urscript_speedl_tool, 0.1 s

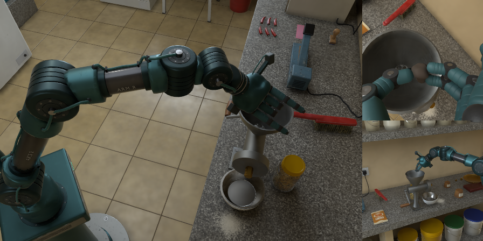R 252 642 533, 71 69 13, 44 -30 -85, 17, tips 0 -23 129, 35 85 141, 12 14 131, -12 12 131, -35 86 141. Camera 1867, 0 80 60, 100 0 0

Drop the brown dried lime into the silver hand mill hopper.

speedl(in_tool([0.006, -0.053, 0.081, -0.03, 0.00, 0.17]), a=5)
rq_move(250)
set_thumb([0.000, 0.000, 0.000])
set_index([0.000, 0.000, 0.000])
set_middle([0.000, 0.000, 0.000])
set_ring([0.000, 0.000, 0.000])
set_little([0.000, 0.000, 0.000])
